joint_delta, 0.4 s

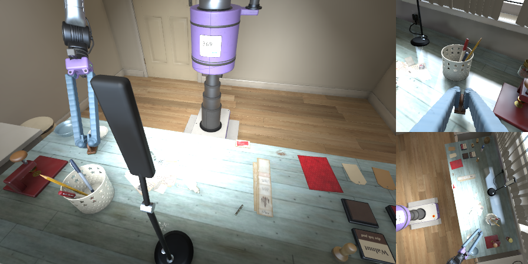R joints 38 65 97 99 43 24, 873 -312 84, 68 32 -66, 42 -91 0, 7. Torso joints 278. Camera 1241 191 556, -71 -18 -68, -23 97 -1

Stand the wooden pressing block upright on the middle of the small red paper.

R497484515497500505493
